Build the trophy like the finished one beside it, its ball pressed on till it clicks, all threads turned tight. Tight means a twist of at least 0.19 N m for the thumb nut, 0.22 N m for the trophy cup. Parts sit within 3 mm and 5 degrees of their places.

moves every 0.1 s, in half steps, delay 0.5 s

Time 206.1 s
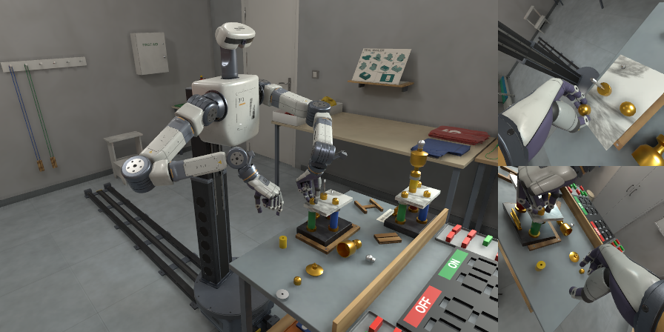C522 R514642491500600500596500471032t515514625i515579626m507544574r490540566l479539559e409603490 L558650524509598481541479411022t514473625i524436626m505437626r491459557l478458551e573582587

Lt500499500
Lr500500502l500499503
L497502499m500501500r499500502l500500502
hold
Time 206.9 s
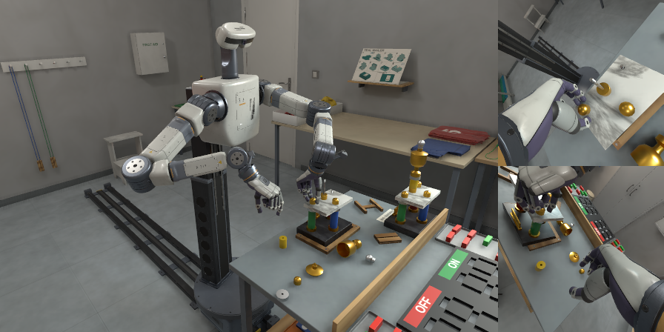C522 R514642491500600500596500471032t515514625i515579626m507544574r490540566l479539559e409603490 L559650524509598481542479412032t515477624i524429626m506429626r491460564l479461558e573581586

L500498500500468500500
L499494498500424500500
L499496498500398500500e528510532
L499498498500392500500
L501500497500390500500
L500500496500390500500e538512554
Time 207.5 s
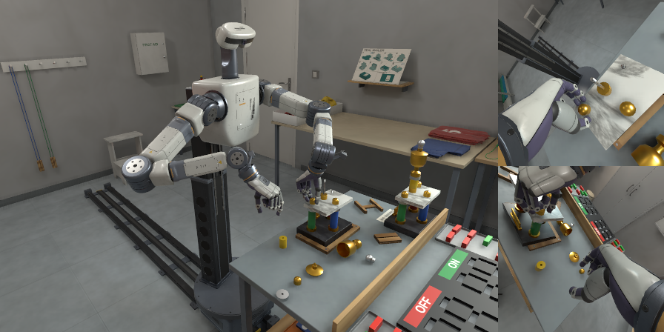C522 R514642491500600500596500471032t515514625i515579626m507544574r490540566l479539559e409603490 L558650524509598481544479413032t515477624i524429626m506430626r490460566l478461559e573582586

L500500496500390500500
L501500497498390501500e538498554
L501500497498394501500
L503500498500396500500
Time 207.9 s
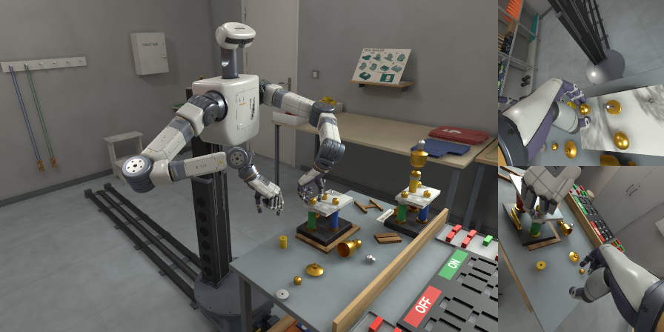C522 R514642491500600500596500471032t515514625i515579626m507544574r490540566l479539559e409603490 L559649524520598493591479464032t515477624i524429626m506430626r490460566l478461559e578584592

L502500499500396500500
L501500497498398501500e516500532
L501500497498400501500e501540527
L502500499501394502500e490566522
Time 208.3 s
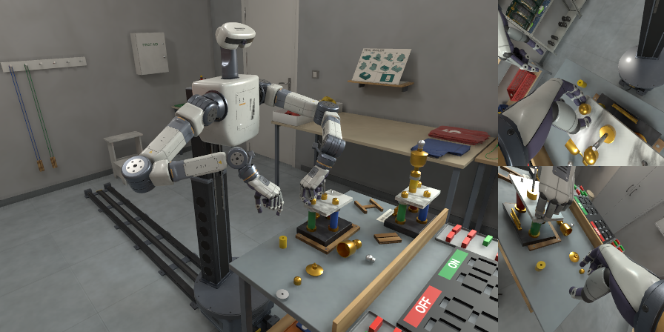C522 R514642491500600500596500471032t515514625i515579626m507544574r490540566l479539559e409603490 L559649524519598509589479541032t515477624i524429626m506430626r490460566l478461559e585586604

L505500501500390500500
L507500500500390500500
L504502500502390499500t500495500i500506500m500506500
L503504501502390499500
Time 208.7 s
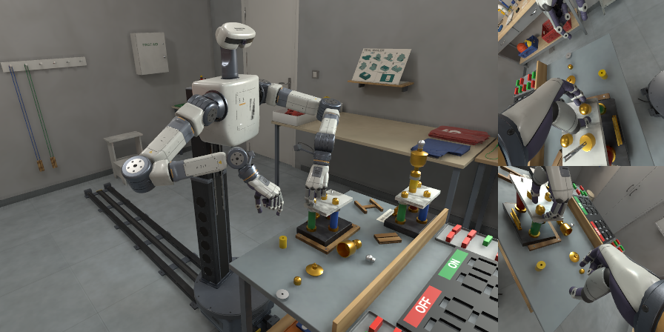C522 R514642491500600500596500471032t515514625i515579626m507544574r490540566l479539559e409603490 L559649524510598519545479587032t515477624i524429626m506430626r490460566l478461559e590584612

L501502502502410499500t500495500i500506500m500506500
L501502502502452499500t500500499i500506500m500506500
L500504500502506499500t501500500i500506500m500506500
L499502498502560499500t500499500i500502500m500501500
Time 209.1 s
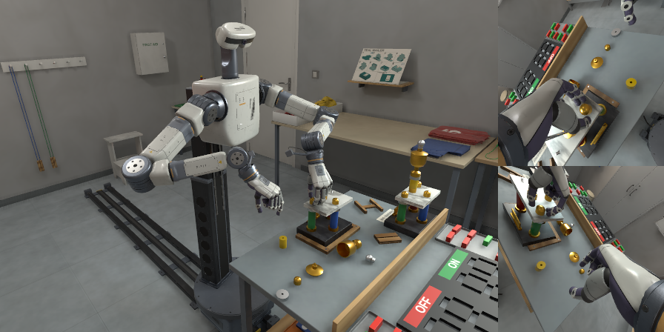C522 R514642491500600500596500471032t515514625i515579626m507544574r490540566l479539559e409603490 L559649524491598519462479590032t515477624i524429626m506430626r490460566l478461559e588594614

L496502500500596500500t501492499i499502499m500502499r500500499e526474529
L496502500501608502500t500486497i499504498m500503498r500500497l501499498
L496500500500608500500t501483495i499507497m500506497
L496500500500606500500t500485496i499508497r500500497l501499497
